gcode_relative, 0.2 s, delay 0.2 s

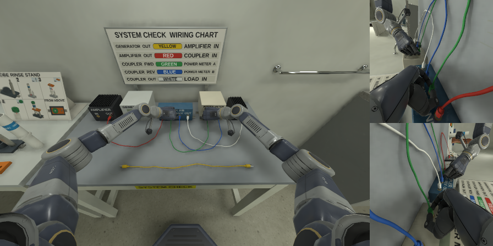R 707 -137 43, 75 4 -66, -6 100 0, 3, tips 20 33 107, 18 57 109, 7 45 63, -10 43 56, -22 41 51. L 705 86 41, 71 -4 -70, 6 100 0, 3, tips 21 -33 106, 18 -57 108, 7 -45 62, -10 -43 56, -22 -42 51. Base. Head 0 44. Camera 114 0 562, 72 0 -70, 0 -100 0

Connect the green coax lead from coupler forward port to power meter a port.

T1 G91 G1 X-0.4 Y-0.2 Z0.6 A0.0 B0.0 C0.0 S0.0
T2 G91 G1 X-0.2 Y-0.5 Z0.1 A0.0 B0.0 C0.0 S0.0
